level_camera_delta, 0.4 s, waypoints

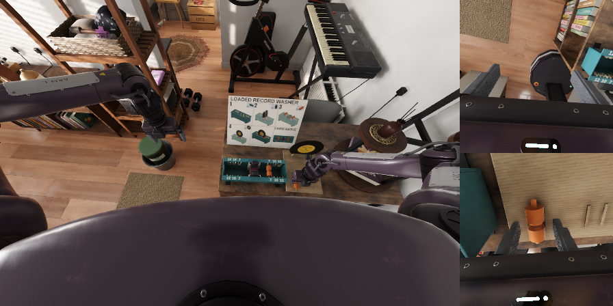R 366 817 235, 0 100 0, 100 0 -8, 50. L -255 555 345, 0 100 0, 100 0 5, 110. Base. Camera 1607, 0 89 45, 100 0 0

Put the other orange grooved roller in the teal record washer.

R500515500 B500500500
